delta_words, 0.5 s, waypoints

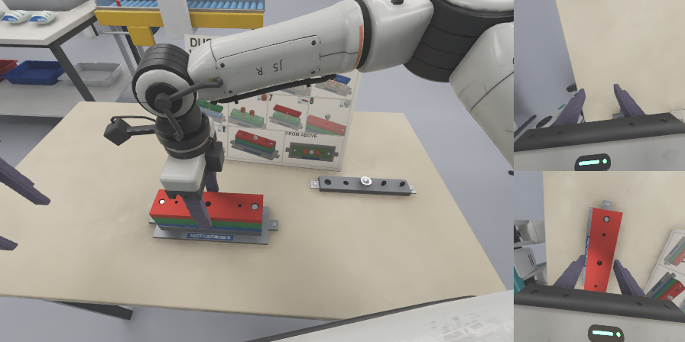R -97 385 230, 0 100 0, 6 0 100, 70. L -389 336 169, 0 100 0, 6 0 100, 70. Base. Camera 467, 0 77 63, 100 0 0

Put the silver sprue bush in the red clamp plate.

R right 25 up 29 away 6 tipaway 0 close 20 L right 0 B500500500
